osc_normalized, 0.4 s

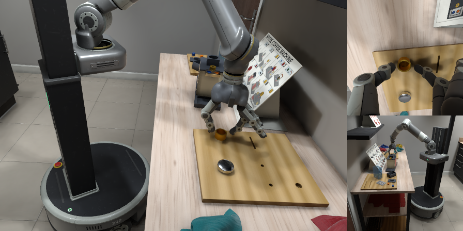R 321 -537 858, 3 -2 -100, 79 -61 3, 48, tips 0 -37 176, 30 125 157, 0 34 178, -30 125 157. Base. Camera -188 -994 1329, 46 69 -55, 86 -51 8

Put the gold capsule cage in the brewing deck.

[-0.003, -0.003, -0.058, 0.000, 0.000, 0.000, 0.83, 0.000, 0.086, -0.025, 0.000, -0.043, 0.037, 0.000, -0.124, -0.038, 0.000, -0.043, 0.037, 0.000, 0.000, 0.000]
